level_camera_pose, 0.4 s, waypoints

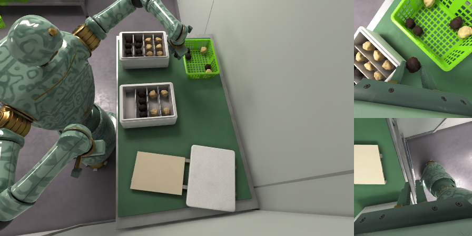R -248 763 169, 1 100 0, -99 1 -13, 14. L 69 778 724, 6 95 31, 60 21 -77, 38. Base. Camera 921, 8 91 41, 100 -9 0
R438691292501600500401501487014 L517694431506595531560521423038 B500500500

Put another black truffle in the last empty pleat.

L486694402512595528538522410037
